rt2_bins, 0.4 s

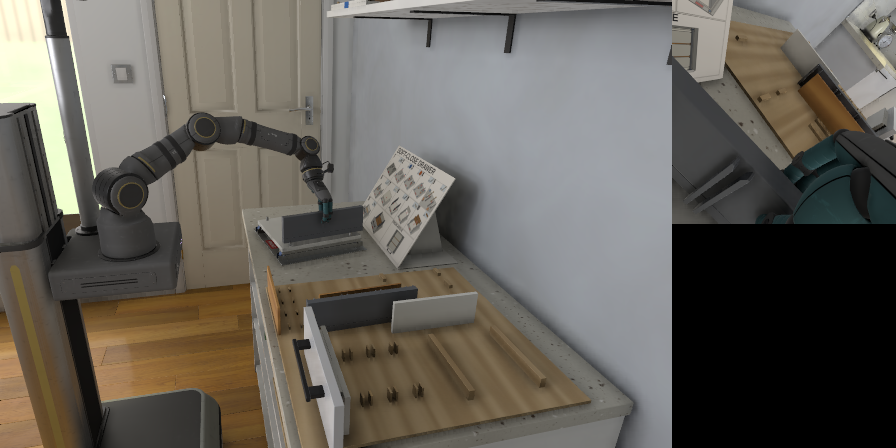R 594 78 114, 0 1 -100, 19 -98 -1, 11, tips 13 27 104, 18 50 105, 4 50 105. Base. Camera 303 -1212 627, 23 90 -37, 97 -24 2

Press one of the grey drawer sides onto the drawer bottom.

0 128 128 130 128 128 128 255 128 128 128 128 128 128 128 128 128 128 128 128
